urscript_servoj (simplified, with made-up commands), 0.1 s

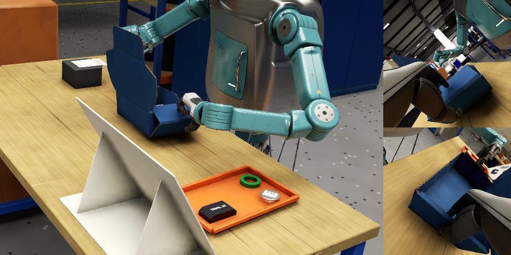R joints 46 38 -48 114 72 -82 -34, 402 -118 39, 0 -11 -99, -1 99 -11, 2, tips 14 31 124, 17 51 123, 6 46 63. L joints 21 51 -20 104 123 -69 -78, 397 177 96, 0 -61 -79, -2 79 -61, 36, tips 15 -12 125, 15 -82 125, 6 -43 74. Torso joints 268. Base. Camera 1207 1557 765, -48 -78 -40, -87 48 9
right: servoj([0.8064, 0.6607, -0.8313, 1.9850, 1.2549, -1.4270, -0.5981])
right: rq_move(249)
right: set_thumb([0.014, 0.031, 0.124])
right: set_index([0.017, 0.051, 0.123])
right: set_middle([0.006, 0.046, 0.063])
left: servoj([0.3706, 0.8852, -0.3444, 1.8093, 2.1540, -1.1962, -1.3563])
left: rq_move(160)
left: set_thumb([0.015, -0.012, 0.125])
left: set_index([0.015, -0.082, 0.125])
left: set_middle([0.006, -0.043, 0.074])
set_torso([0.268])
set_base([0.000, 0.000, 0.0000])

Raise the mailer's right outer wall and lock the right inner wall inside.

right: servoj([0.7904, 0.6610, -0.8332, 1.9731, 1.2569, -1.4088, -0.6145])
right: rq_move(254)
right: set_thumb([0.016, 0.047, 0.120])
right: set_index([0.017, 0.049, 0.122])
right: set_middle([0.006, 0.045, 0.063])
left: servoj([0.3327, 0.8324, -0.3291, 1.7340, 2.1936, -1.2287, -1.4599])
left: rq_move(158)
left: set_thumb([0.015, -0.011, 0.125])
set_base([0.000, 0.000, 0.0001])
